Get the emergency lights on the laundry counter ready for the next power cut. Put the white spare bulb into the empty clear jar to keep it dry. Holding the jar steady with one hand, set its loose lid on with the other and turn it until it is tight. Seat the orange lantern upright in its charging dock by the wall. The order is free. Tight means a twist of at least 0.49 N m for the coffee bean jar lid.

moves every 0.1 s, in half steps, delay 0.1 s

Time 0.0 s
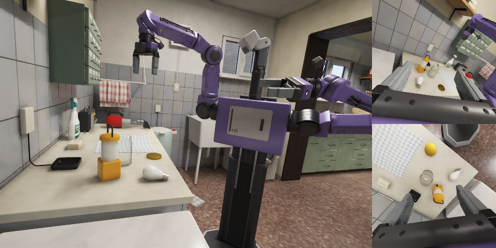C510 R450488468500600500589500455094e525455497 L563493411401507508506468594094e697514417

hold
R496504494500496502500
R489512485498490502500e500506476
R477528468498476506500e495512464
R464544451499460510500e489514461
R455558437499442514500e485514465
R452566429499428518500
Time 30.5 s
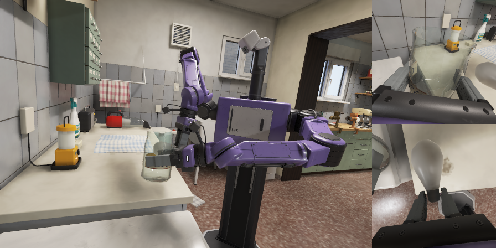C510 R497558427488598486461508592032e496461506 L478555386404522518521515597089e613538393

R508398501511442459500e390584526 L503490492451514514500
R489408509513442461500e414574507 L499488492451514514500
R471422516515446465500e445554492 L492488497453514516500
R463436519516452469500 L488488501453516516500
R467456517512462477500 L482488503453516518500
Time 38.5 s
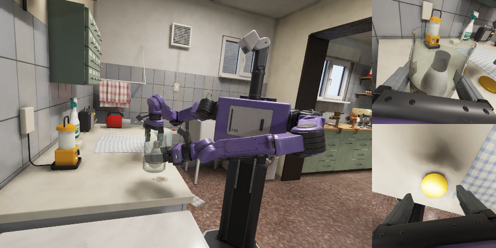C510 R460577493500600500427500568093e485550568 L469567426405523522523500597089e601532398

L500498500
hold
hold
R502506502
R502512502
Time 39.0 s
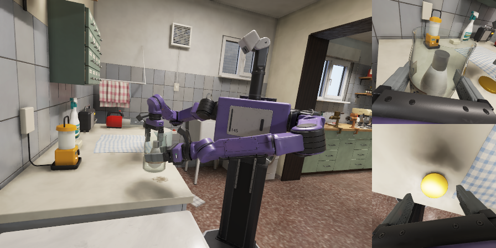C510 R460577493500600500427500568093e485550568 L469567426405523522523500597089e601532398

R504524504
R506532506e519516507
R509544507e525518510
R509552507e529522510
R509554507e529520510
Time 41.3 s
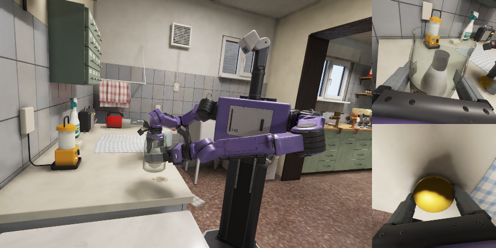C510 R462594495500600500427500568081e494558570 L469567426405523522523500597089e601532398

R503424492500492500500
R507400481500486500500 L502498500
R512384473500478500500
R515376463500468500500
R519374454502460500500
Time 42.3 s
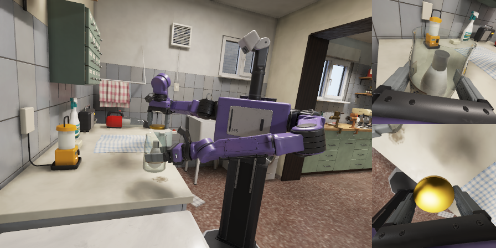C510 R467548478500600500403500524081e469530557 L469567426405523522523500597089e601532398

R528430398500410500500
R528456390500410500500
R523476386498418500500
R517492384498432500500
R509500385498444500500
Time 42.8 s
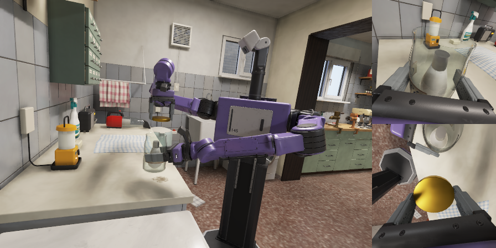C510 R473537455500600501408501462081e458517532 L469567426405523522523500597089e601532398

R503502385498456500500
R502504390498464500500
R501508402498470500500
R500514418498476500500
R500522442498484502500
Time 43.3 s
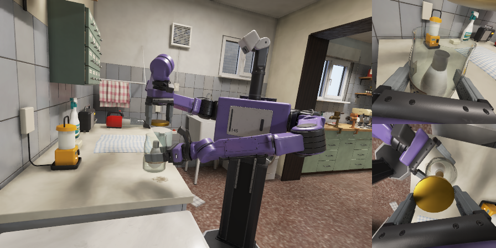C510 R474537432501600501424501435081e457512510 L469567426405523522523500597089e601532398

R499526464498490502500e502522468
R499526484
R498520496
hold
hold
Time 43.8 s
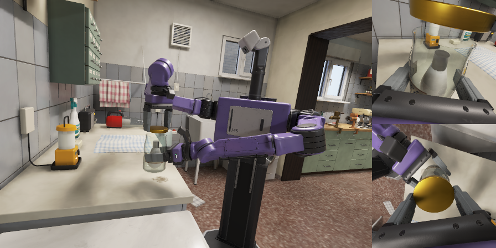C510 R474542426500600500428500431081e458516503 L469567426405523522523500597089e601532398

hold
R500500500
R500504500
R500508500
R500510500
R502510500
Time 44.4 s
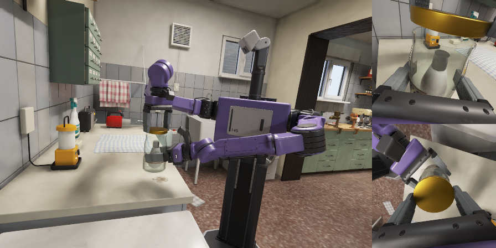C510 R473543426500600500428500431081e458516503 L469567426405523522523500597089e601532398

R502510502
R502510502
R500510502
R502510500
R502512500
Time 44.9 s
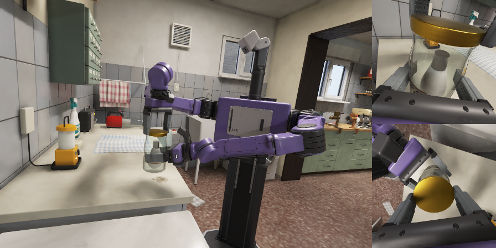C510 R473546426500600500428500431081e457518503 L469567427405523522523500597089e601532398

R502498500 L502498500
hold
hold
hold
hold
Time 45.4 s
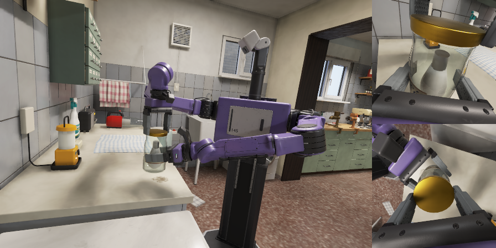C510 R474545426500600500428500431081e457518503 L469567426405523522523500597089e601532398

hold
R500500500500514500500
R502500502500556500500
R502502502500598500500
R502504502500626500500
R500504500500634500500
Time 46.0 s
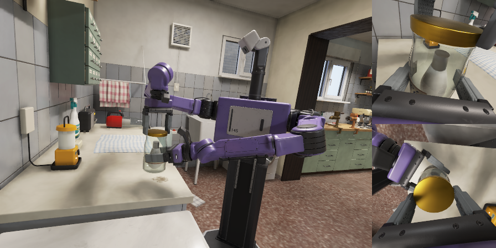C510 R474546426500600500412500453081e457516504 L469567426405523523523500597089e601532398

R500506500500636500500 L500496500
R500504500500636500500
R500502502500636500500
R502502502500636500500
R502502500500638500500
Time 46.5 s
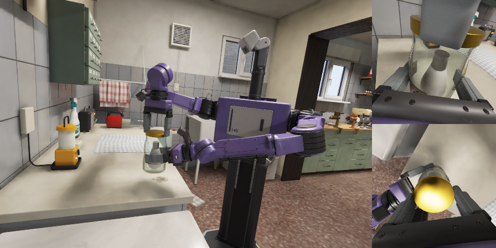C510 R473546426500600500414500551081e458509506 L469567426405523523523500597089e601532398

R502504500500638500500
R502504500500636500500
R500502500500636500500
R500502502500636500500
R500502502500638500500
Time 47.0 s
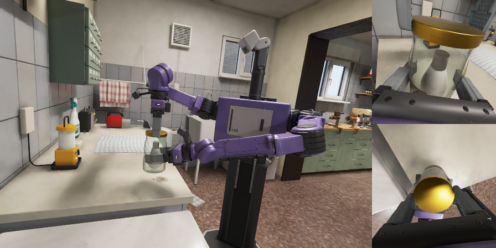C510 R474546426500600500500500600081e460501508 L469567426405523523523500597089e601532398

R502502502500636500500
R502502500502636500500
R502502500502636500500
R502502500502632500500
R502502502500614500500
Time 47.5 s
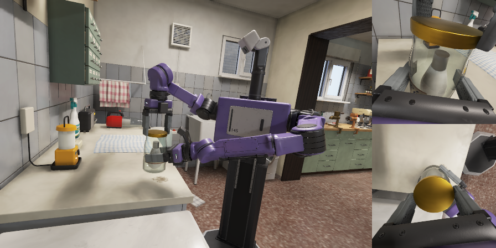C510 R473546425500600500586500551081e464493509 L469567427405523523523500597089e601532398

R502502502500594500500
R502502502500572500500
R500502502500558500500
R500502500502550500500
R502502500502548500500
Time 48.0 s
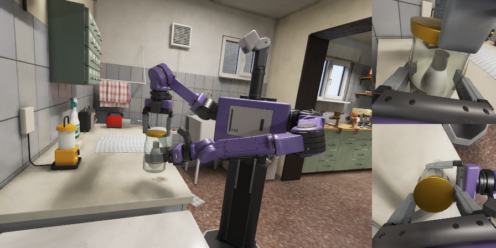C510 R473546426500600500599500483081e468486509 L469567427405523523523501597089e601532398

R502502502502548500500
R502504502500548500500
R502502502500548500500
R502502502500546500500
R502502500502538500500
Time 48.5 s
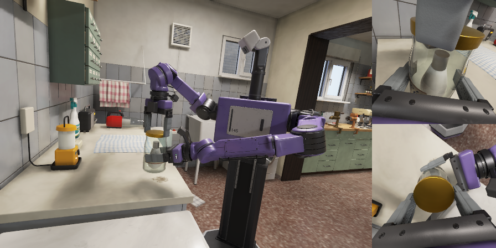C510 R473546426500600500586500449081e471482509 L469567427406523524524500597089e601533398

R502504500500528500500
R502498500500492500500 L500498500500500500500
hold
hold
hold
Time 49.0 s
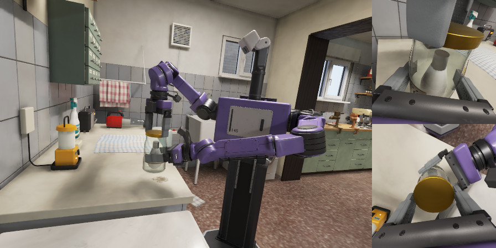C510 R473546425499600500579500439081e472480509 L469567426405522522523501597089e601532398

hold
L502500504502504500510
L502500504
hold
hold
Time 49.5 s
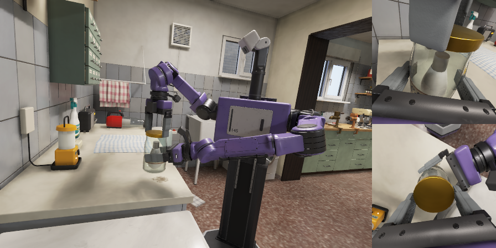C510 R474547426500600500581500442081e472480509 L469567427405522523524500597094e601532398

L506500500
L514498499
L528494494
R500498502 L549488490
R496498504500502500500 L569482485498502498500
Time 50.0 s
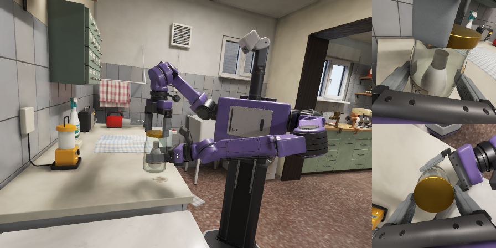C510 R473546426500600500582500442081e472481509 L471567426405522524524500597094e603532397

R489496511500510500500 L585476479498502496500
R478492522500518500500 L595468479497500490500e572406474
R461490537500532500500 L601458478494500478500e567358491
R446490550500542500500e492508549 L601448478494500468500e563328513
R436488559500550502500e492510555 L595444479491500461500
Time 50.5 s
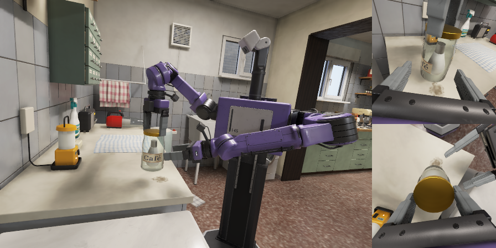C510 R470546429500600500576500435081e471481513 L489561422407528523525501597094e617517391

R432490561500554502500 L583448480491500461500
R434494559500558502500 L565460483491500467500
R436500555500558500500 L543474489494500476500
R436504553502558500500e499510540 L521488492
R436506551502558500500e485536541 L508494497
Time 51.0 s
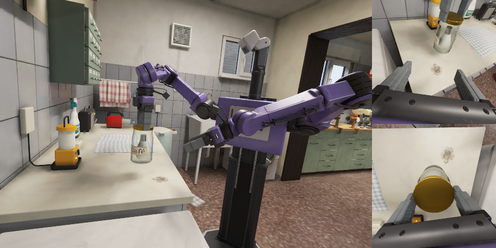C510 R456545442499600500543500410081e470483524 L506551418417551521525501597094e628489397

R438510551502560500500e469566542
R440512549500560502500e461586543
R441514547500560502500e465590539
R441518547500560502500e472584532
R443522544500560500500e478580526
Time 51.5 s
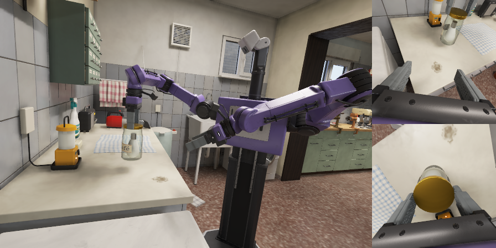C510 R442547453499600500499500400081e465496533 L507550417418553521525500597094e629488398

R447524540500556500500e484572521
R455528536500548500500e487566515
R466532527500538500500e491558511
R477536518500524502500e495548510
R489534511500514502500e496538506
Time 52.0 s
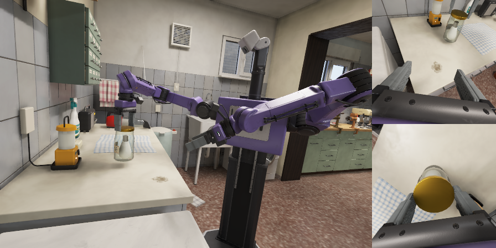C510 R431553461500600501460500408081e461512538 L507551417418553521525501597094e628488398

R496528504e498528506
R500520502e498518500
R500512500e498510498
R502506500
R502502500
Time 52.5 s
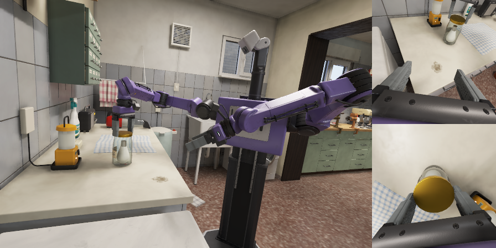C510 R429560463499600501454500411081e460518539 L507551417418553521525501597094e629488398

hold
hold
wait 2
R500498500
hold
hold
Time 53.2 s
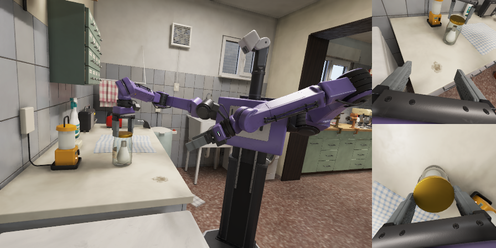C510 R429560463499600501455500411081e460519539 L507551417418553521525501597094e628488398

hold
R502498500500500500513
R502500500
hold
R500498500
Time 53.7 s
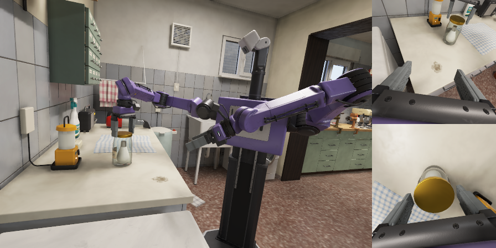C510 R429560463499600501455500411094e460519539 L507550417418553521525501597094e628488398

R500490500
R500476500
R500460500e500490496
R500442498e499480490
R498430498e499474486
R492418495e498464478
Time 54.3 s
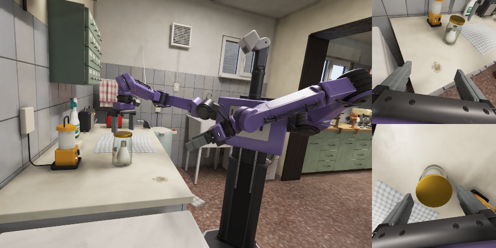C510 R429554463499600500455500411094e460517538 L507551417418553521525501597094e628488398

R485414491
R479416486
R473424482
R475440484
R479458488
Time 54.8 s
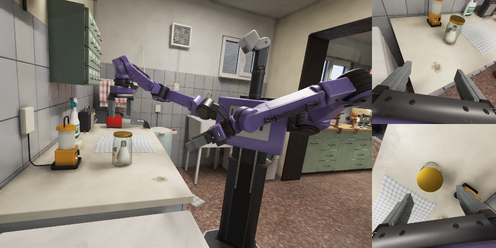C510 R426536461499600501455500411094e461506532 L507551417418553521525501597094e628487398

R487476493
L500500500
hold
hold
hold
